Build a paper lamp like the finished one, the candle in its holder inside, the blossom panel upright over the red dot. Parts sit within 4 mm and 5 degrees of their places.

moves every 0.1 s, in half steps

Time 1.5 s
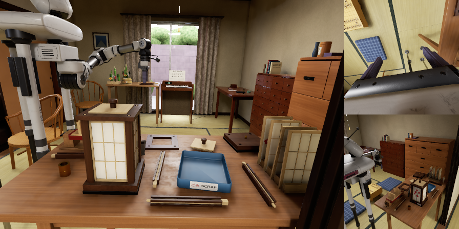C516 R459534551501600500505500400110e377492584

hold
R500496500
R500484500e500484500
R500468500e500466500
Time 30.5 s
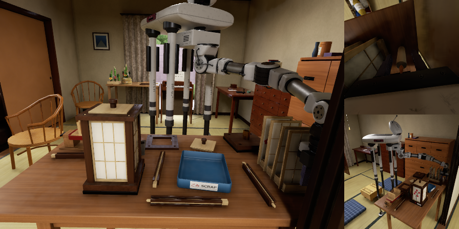C516 R604589359500600500500500400051e604510447

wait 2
R500498500500500500460
R500500500500500500460
R500500500500500500460
hold
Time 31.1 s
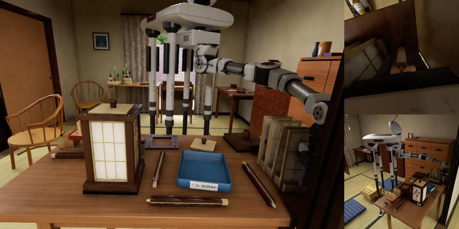C516 R604589359500600500500500400051e604511448

hold
R500500500500500500460
hold
hold
R500496500
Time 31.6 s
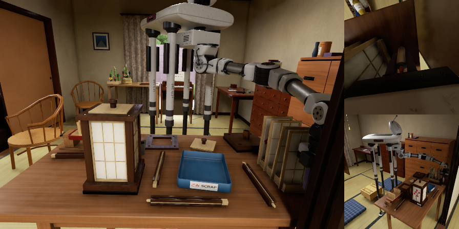C516 R604589359500600500500500400021e604511448

R500478500
R500456498
R500444500
R500444500
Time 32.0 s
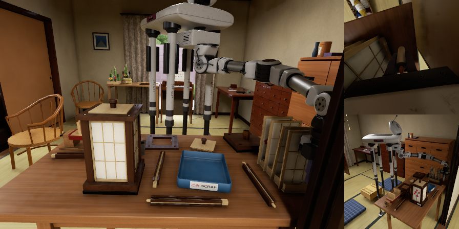C516 R604582359500600500500500400021e605507448

R500446500
R500444500
R500444502
R500444500
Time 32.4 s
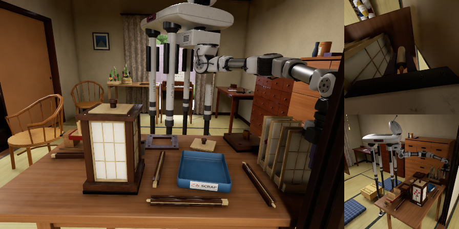C516 R604570359500600500500500400021e606501449

R500446500
R500450500
R500468500
hold
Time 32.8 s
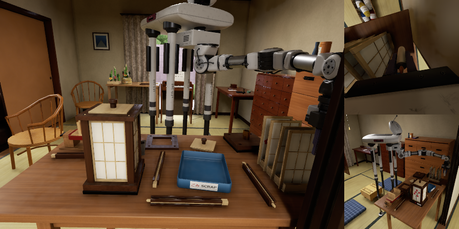C516 R604560359500600500500500400021e606496449

hold
hold
hold
R500464504500510500500
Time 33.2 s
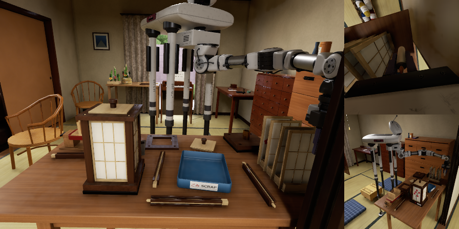C516 R604560359500600500500500400021e606496449

R499428510500520500500
R497402524500528500500
R496398540500530500500
R494402558500532500500
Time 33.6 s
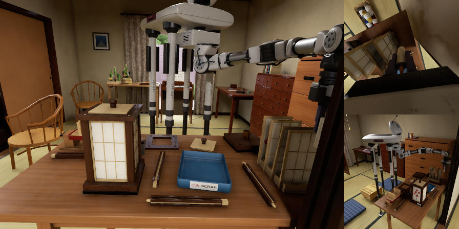C516 R603543363500600499482499402021e610486454

R494412572502532500500
R493424586502532500500
R490436593502532502500
R489450603502534502500
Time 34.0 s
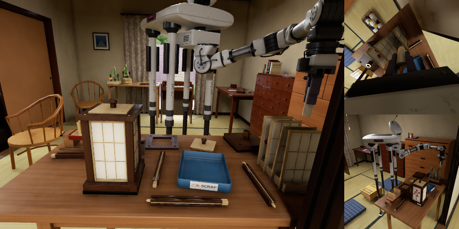C516 R602526380500600499460499408021e620476469

R490462610502534500500
R490476614502532500500e540474595
R490486614502532500500
R490498616502532502500
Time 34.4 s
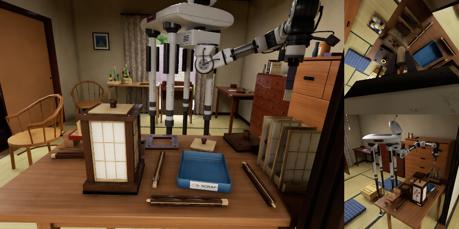C516 R600520403501600499439500420021e629470489

R490510616502532502500
R490522614502532502500
R488530611502532502500
R489542607502532500500
